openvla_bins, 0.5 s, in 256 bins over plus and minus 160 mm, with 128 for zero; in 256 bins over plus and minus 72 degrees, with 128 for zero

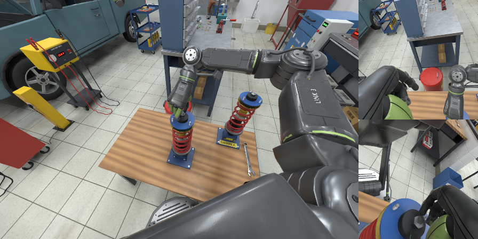R 12 -18 524, 0 64 77, -50 67 -55, 14, tips 17 26 107, 17 67 108, 6 44 74, -10 40 66, -21 39 59. L -97 -213 204, 37 56 74, 14 76 -64, 44, tips 15 -6 124, 15 -87 126, 6 -43 74, -10 -40 66, -22 -39 60. Base. Camera 1424, 0 -64 -77

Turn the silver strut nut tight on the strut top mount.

127 129 126 127 85 76 38 128 128 128 128 128 128 128 128 128 128 128 128 128 128 128 127 128 128 128 128 128 118 128 128 128 128 128 128 128 128 128 128 128 128 128 128 128 128 128 128
